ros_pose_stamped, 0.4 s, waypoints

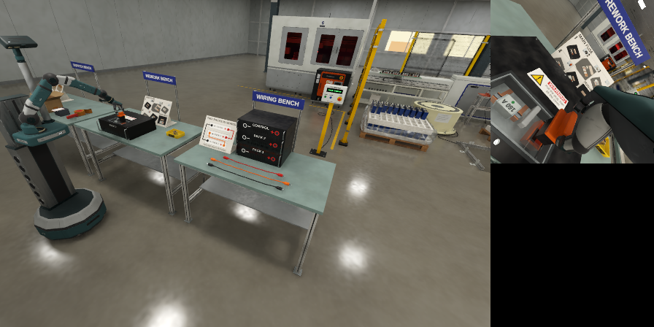R 289 614 1031, 16 -2 -99, 15 99 0, 30, tips 15 16 124, 15 77 125, 6 45 63. Base. Camera 2105 -958 1804, -25 81 -53, 94 33 6
pose: {position: {x: 0.2888, y: 0.6141, z: 1.0313}, orientation: {x: 0.075, y: 0.994, z: -0.006, w: 0.083}}
gripper: {position: 0.0301}
thumb: {thumb_x: 0.0152, thumb_y: 0.0160, thumb_z: 0.1243}
index: {index_x: 0.0148, index_y: 0.0773, index_z: 0.1254}
middle: {middle_x: 0.0064, middle_y: 0.0450, middle_z: 0.0629}
base: {forward: 0.0000, left: 0.0000, turn_left: 0.000}

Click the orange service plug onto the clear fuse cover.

pose: {position: {x: 0.2870, y: 0.6135, z: 1.0253}, orientation: {x: 0.077, y: 0.993, z: -0.005, w: 0.084}}
gripper: {position: 0.0148}
thumb: {thumb_x: 0.0162, thumb_y: 0.0343, thumb_z: 0.1213}
index: {index_x: 0.0166, index_y: 0.0596, index_z: 0.1225}
middle: {middle_x: 0.0064, middle_y: 0.0450, middle_z: 0.0628}
base: {forward: 0.0000, left: 0.0000, turn_left: -0.001}
